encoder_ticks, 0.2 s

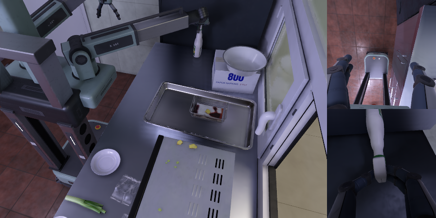R joints 52 94 272 47 -70 -150, 669 -683 1069, 78 12 -62, -8 99 9, 18, tips 0 -20 145, 12 15 145, -12 16 146. L joints -26 107 166 0 -108 116, 553 -75 1099, 0 0 -100, 0 -100 0, 126, tips 0 75 145, 12 -74 147, -12 -74 147. Torso joints 658. Camera -733 -853 1776, 64 20 -74, 28 -96 -2
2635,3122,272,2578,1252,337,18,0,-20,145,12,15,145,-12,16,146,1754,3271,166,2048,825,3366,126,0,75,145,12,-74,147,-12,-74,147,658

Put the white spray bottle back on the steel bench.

2638,3116,270,2590,1250,316,3,0,4,134,12,0,140,-12,-3,137,1754,3271,166,2048,825,3366,126,0,75,145,12,-74,147,-12,-74,147,658
